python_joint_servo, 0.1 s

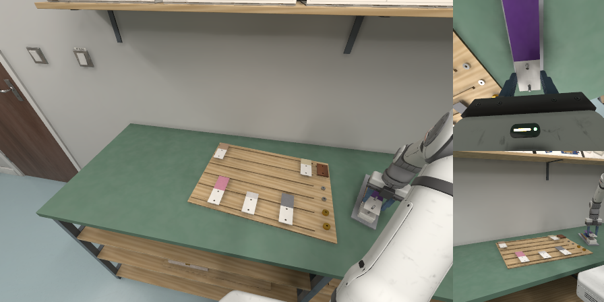R joints 32 35 98 0 46 -4, 534 -291 79, 0 0 -100, -47 -88 0, 49. Torso joints 507. Base. Camera 7 167 698, 75 15 -65, 19 -98 0
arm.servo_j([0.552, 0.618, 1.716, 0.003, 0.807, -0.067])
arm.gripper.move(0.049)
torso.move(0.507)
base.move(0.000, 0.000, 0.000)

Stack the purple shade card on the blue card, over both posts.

arm.servo_j([0.552, 0.639, 1.723, 0.003, 0.780, -0.067])
arm.gripper.move(0.038)
